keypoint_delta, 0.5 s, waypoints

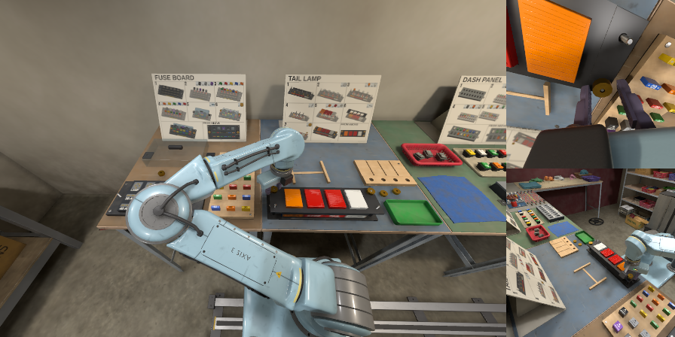R 86 502 353, -1 100 -1, -86 -1 -50, 35. Base. Camera 576, 0 76 66, 100 0 0

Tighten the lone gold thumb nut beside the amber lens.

R485499508451500527551501472 B500500500
